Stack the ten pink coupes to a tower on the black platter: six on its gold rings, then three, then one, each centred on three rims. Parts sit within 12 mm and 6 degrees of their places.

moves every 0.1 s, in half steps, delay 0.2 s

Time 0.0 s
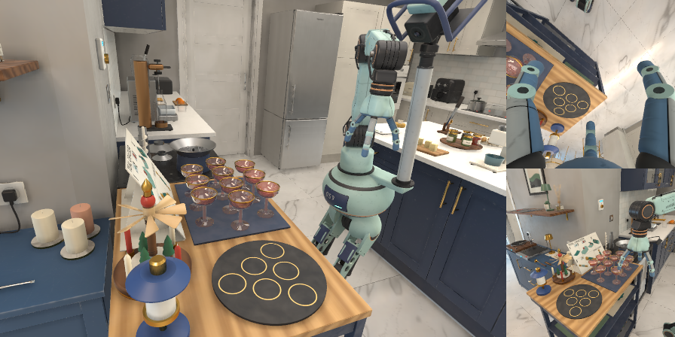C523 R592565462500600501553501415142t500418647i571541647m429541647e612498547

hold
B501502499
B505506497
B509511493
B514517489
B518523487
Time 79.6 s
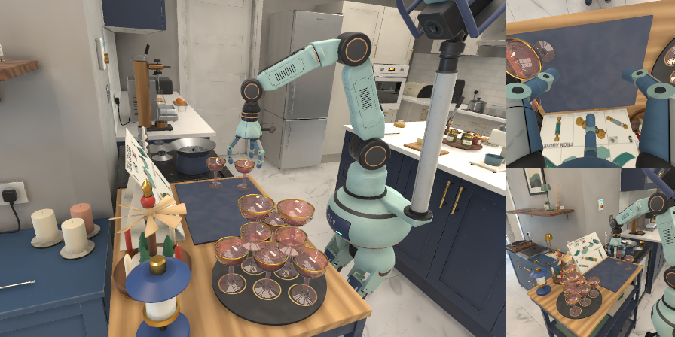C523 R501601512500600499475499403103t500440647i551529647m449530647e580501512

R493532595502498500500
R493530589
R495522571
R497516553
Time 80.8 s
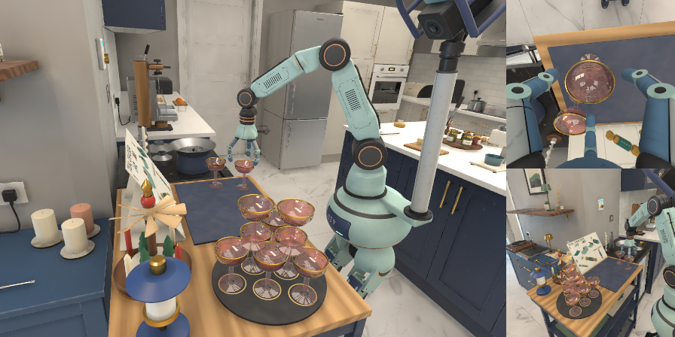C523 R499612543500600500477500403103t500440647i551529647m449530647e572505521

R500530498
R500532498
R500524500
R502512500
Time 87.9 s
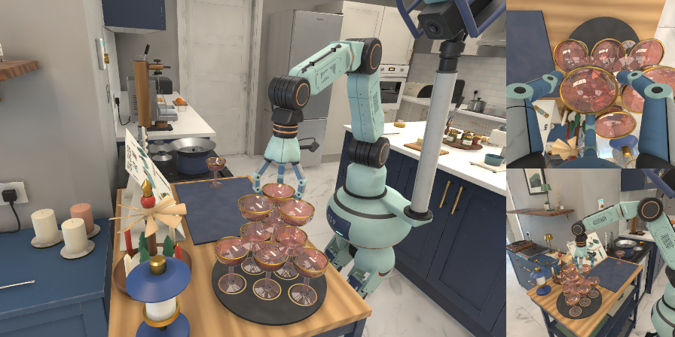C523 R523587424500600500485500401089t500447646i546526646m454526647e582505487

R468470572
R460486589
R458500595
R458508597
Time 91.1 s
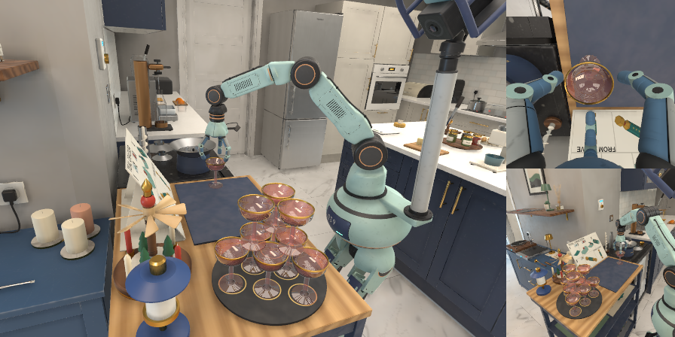C523 R469611546500600500485500401089t500447646i546526646m454526647e550522526

R497524497i505503500
R498524500
R500518500
R500512500
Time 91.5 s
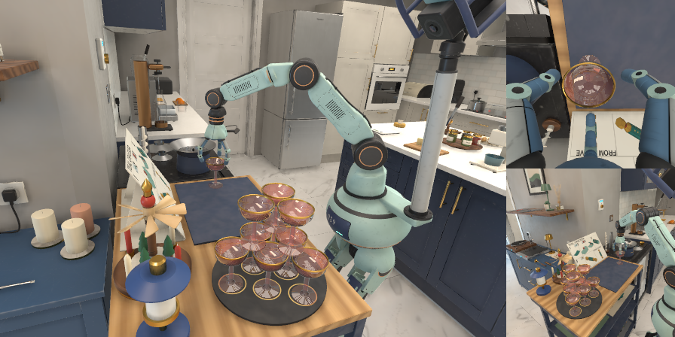C523 R469616546500600500485500401102t500441646i551530647m449530647e548523526

R500508500
hold
hold
hold
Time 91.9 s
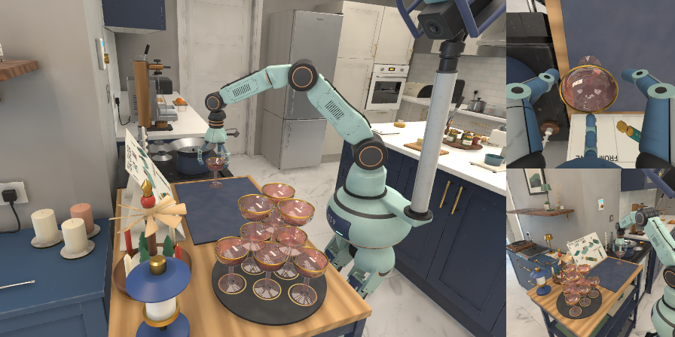C523 R469618546500600500485500401102t500441646i551530647m449530647e548524526

Rt500515500i489494500m510494500
hold
Ri490494500m510494500
Rt500492500i490494500m510494500
Rt500501500i498498500m502499500
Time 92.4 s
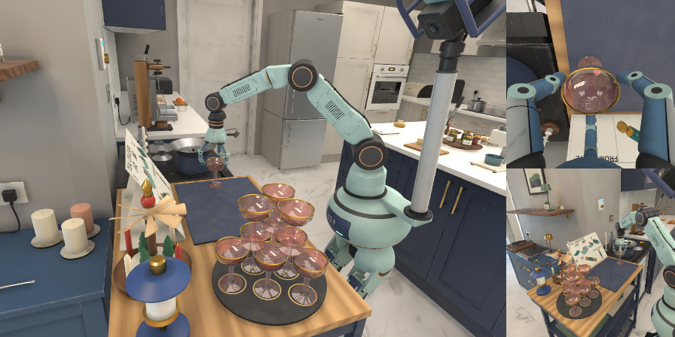C523 R469618546500600500485500401081t500454647i543525647m457525647e548524526

Rt500507499i493496499m507497499
Rt500515499i487494498m512494498
Rt500513498i485492497m515492497
R502488499i485491497m515491497
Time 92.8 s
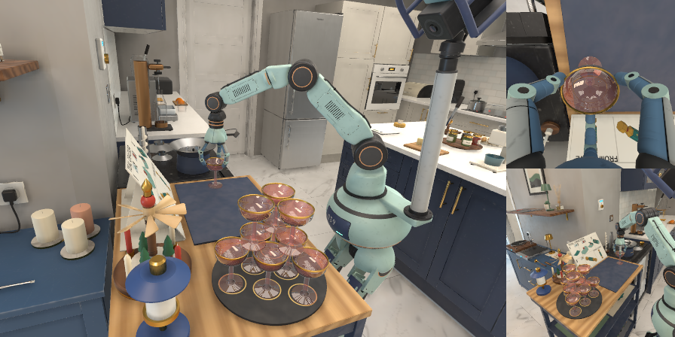C523 R469618546500600500485500401078t500453647i541524647m459524647e548524526

R503468497
R507452481
R518444453
R528440427
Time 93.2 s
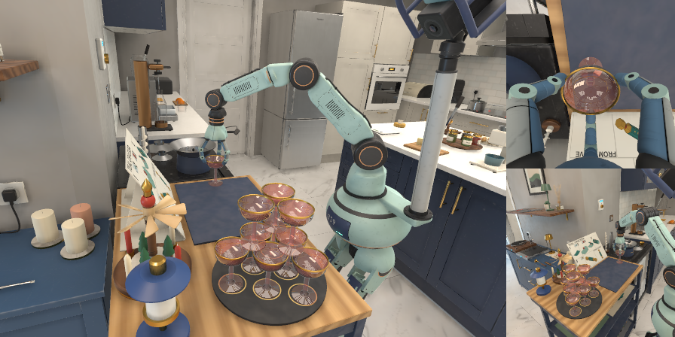C523 R469612544500600500485500401078t500453647i541523647m459524646e550521525

R531440413
R534444412
R534446410
R534446410
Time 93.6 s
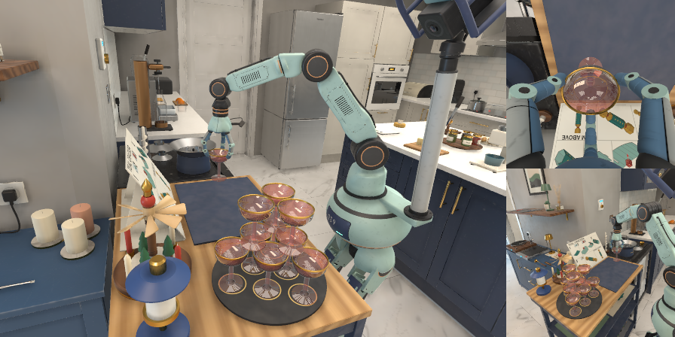C523 R476599526500600501485501401078t500453646i541523647m459524646e560512517

R532446411
R532448411
R532448411i485492497
R532446409
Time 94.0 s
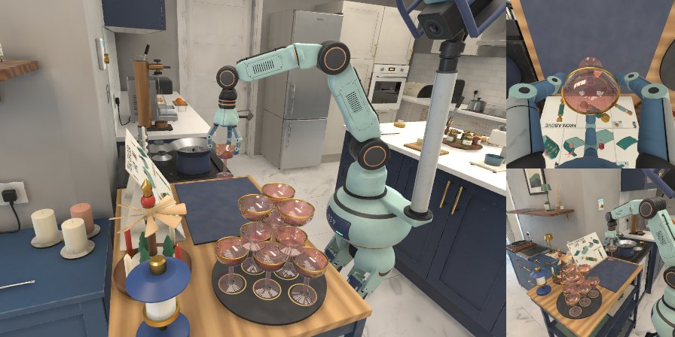C523 R484586504500600501485501401078t500453646i541523647m459524646e569507510

R535446408
R534448410
R532448409
R532450409
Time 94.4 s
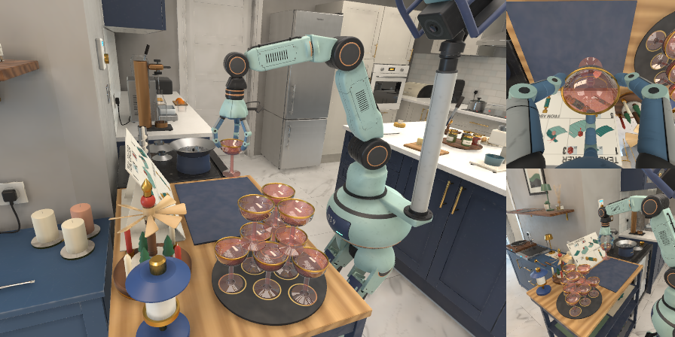C523 R492575484500600501485501401078t500453646i540523647m459524646e576503505

R535450406
R535452406i485493497m515493497
R535456406
R536460404
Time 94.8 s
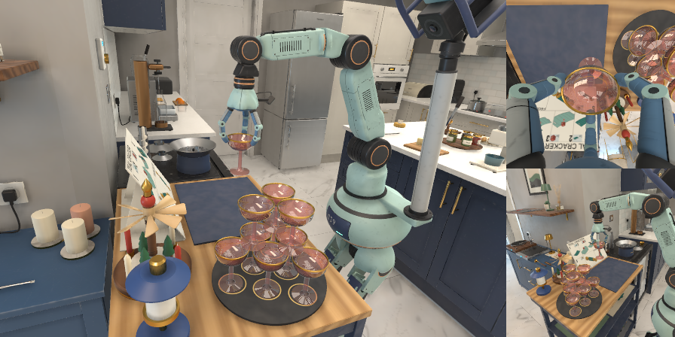C523 R498565466500600501485501401078t500453646i540524646m459524646e579503500

R536464404
R538468404
R539472400
R539478400
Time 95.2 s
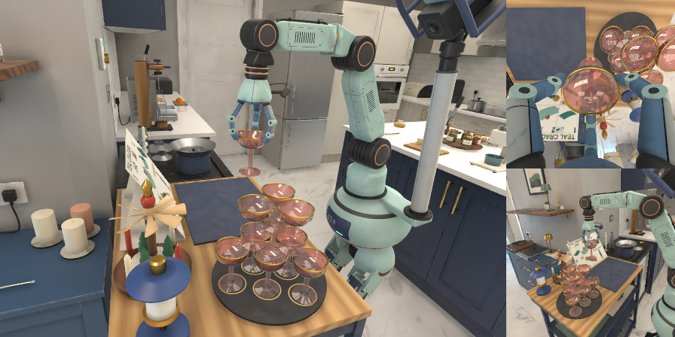C523 R508556442500600501485501401078t500453646i540524646m459524646e579504493

R541486401
R540492405
R535498414
R530502429
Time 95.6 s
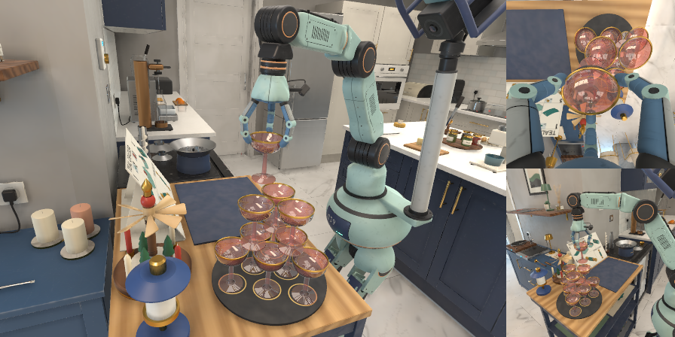C523 R515554423499600501485501401078t500453646i540524646m459524646e577509482

R523504448
R514504468
R505502489498498500500
hold
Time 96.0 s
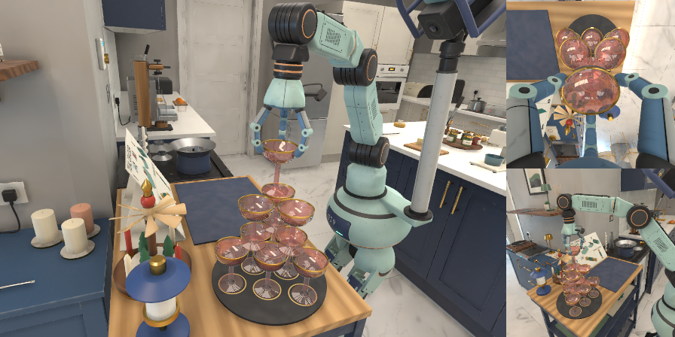C523 R521555411500600501485501401078t500453646i540524646m459524646e576513475

R500498502498500500500
hold
hold
R501508502
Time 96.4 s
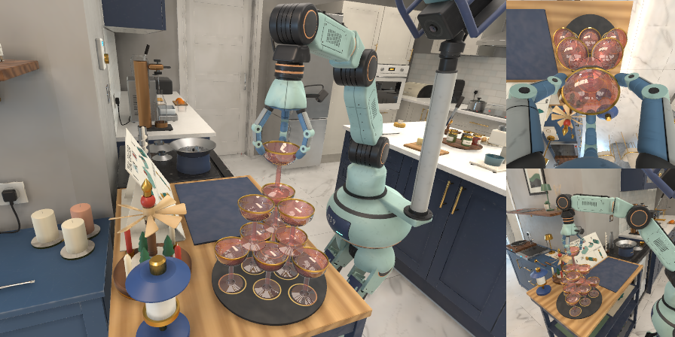C523 R521554411500600500485500401078t500453646i540524646m459524646e576513475

R505518505i484493497m516493497
R505520503
R502516500
R500512500t500510499i485493498m515494498
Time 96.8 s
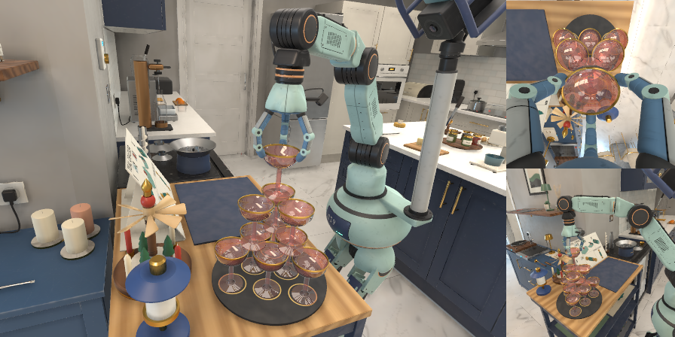C523 R521557412500600500485500401078t500453646i540524646m459525646e577512477

R500506500
hold
R500500500i484493497m516492498
hold
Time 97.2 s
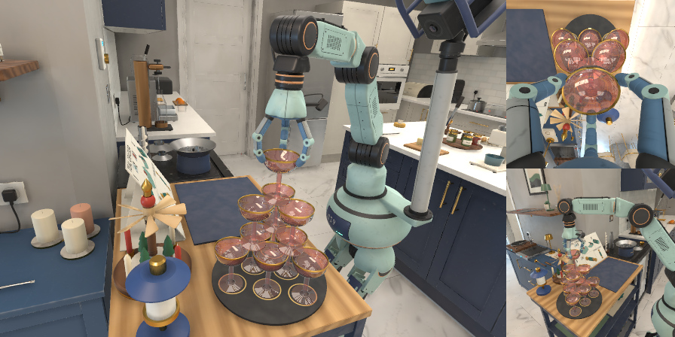C523 R521559411500600500485500401078t500454647i540525647m459525647e577511477

hold
R500500500t500507499i488494498m512494498
Rt500502500i496498500m504498500
Rt500499500i501501500m499501500
Rt500497500i503502500m497502500
Rt500495500i504503500m496503500
Rt500486500i511506500m489506500
Rt500489500i509504500m491504500
Rt500493500i506502500m494502500
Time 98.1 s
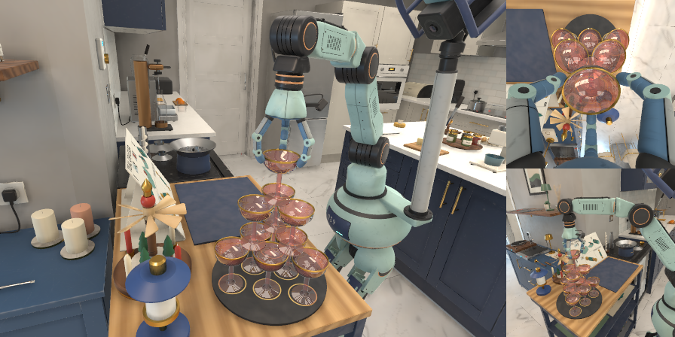C523 R521559411500600500485500401090t500447647i546528647m454528647e577511477

hold
Rm500499500
R500498500
R500484500
R503468503
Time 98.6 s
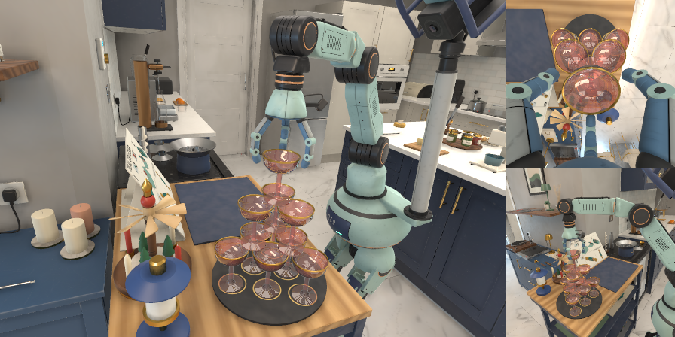C523 R521559411500600500485500401103t500440647i551530647m448530647e577511477

R515456516
R527452531
R545466552
R561484570
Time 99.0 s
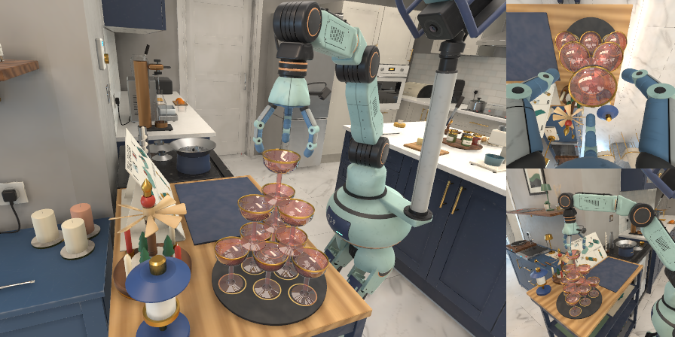C523 R524551415500600500485500401103t500440647i551530647m448530647e580509479

R568494576
R564498573
R555500563
R545500552
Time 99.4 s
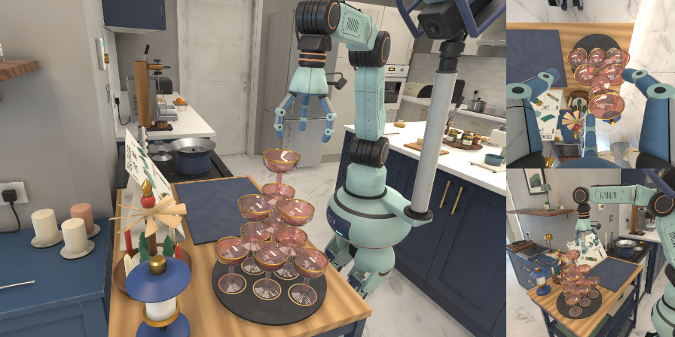C523 R538548430499600500485500401103t500440647i551530647m448530647e593498497

R534498537
R524498527
R511500513
hold
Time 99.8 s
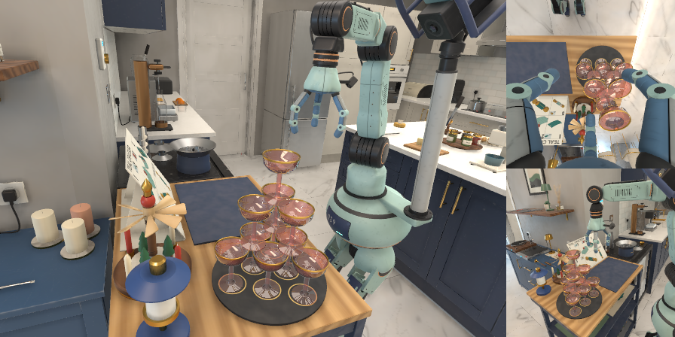C523 R546548439499600500485500401103t500440647i551530647m448530647e601495507

hold
hold
hold
hold
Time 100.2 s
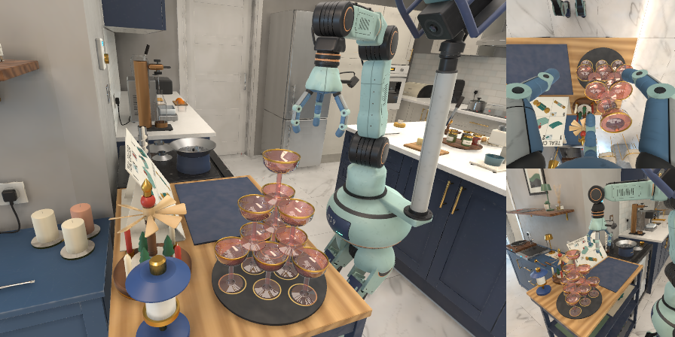C523 R546548440500600500485500401103t500440647i551530647m448530647e601495507

hold
hold
hold
hold
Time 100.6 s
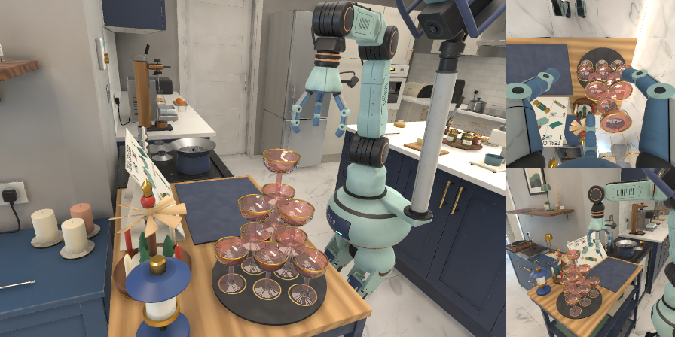C523 R546548440500600500485500401103t500440647i551530647m448530647e601495507

hold
hold
hold
hold
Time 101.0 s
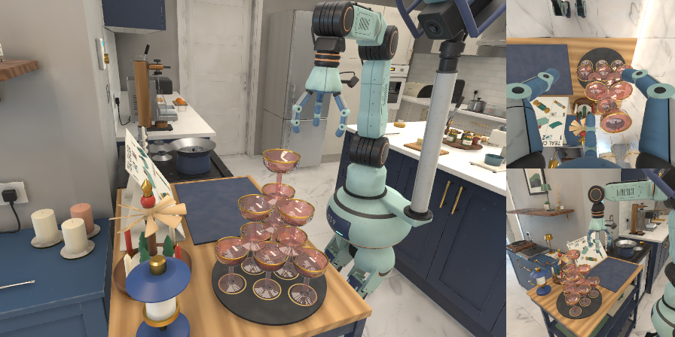C523 R546548440500600500485500401103t500440647i551530647m448530647e601495507

done
